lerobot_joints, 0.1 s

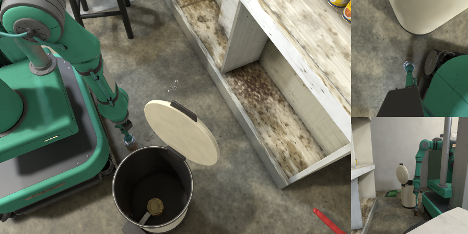R joints -72 21 57 97 0 6 45, 163 328 117, 0 0 -100, 42 -91 0, 40. Torso joints 64. Camera 613 336 1173, -39 18 -90, 41 91 0
{"j1.pos": -72.4, "j2.pos": 21.2, "j3.pos": 57.4, "j4.pos": 96.8, "j5.pos": 0.3, "j6.pos": 5.6, "j7.pos": 44.6, "grip.pos": 100, "t1.pos": 64.1}

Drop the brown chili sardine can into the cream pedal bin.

{"j1.pos": -72.4, "j2.pos": 21.8, "j3.pos": 58.0, "j4.pos": 96.1, "j5.pos": 1.2, "j6.pos": 4.4, "j7.pos": 44.3, "grip.pos": 100, "t1.pos": 64.0}
